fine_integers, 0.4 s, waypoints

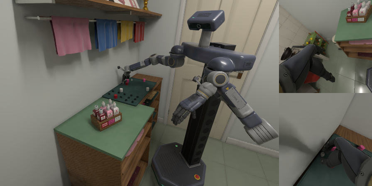R 411 -775 63, 31 -25 -92, -47 -88 8, 25, tips 15 27 125, 23 67 125, 6 67 126, -10 40 66, -21 39 59. L 293 292 265, 0 0 -100, -100 0 0, 96, tips 15 12 123, 21 -106 124, 4 -106 125, -13 -107 122, -28 -104 102. Base. Camera 677 765 678, -26 -85 -45, -96 28 4
41110,-77468,6258,28340,-6880,5406,2484,1479,2699,12482,2337,6687,12495,642,6678,12555,-983,4050,6608,-2097,3926,5943,29314,29244,26455,-22213,22212,22,9600,1509,1203,12308,2107,-10567,12423,400,-10621,12530,-1251,-10690,12154,-2812,-10438,10221,0,0,0

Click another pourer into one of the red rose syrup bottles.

40539,-79572,5820,28203,-7317,5324,2489,1463,2702,12484,2324,6732,12495,644,6671,12558,-986,4048,6619,-2068,3929,5947,29311,29236,26455,-22221,22218,5,9600,1509,1203,12308,2107,-10566,12423,400,-10620,12530,-1251,-10690,12154,-2811,-10438,10221,-4,-2,1
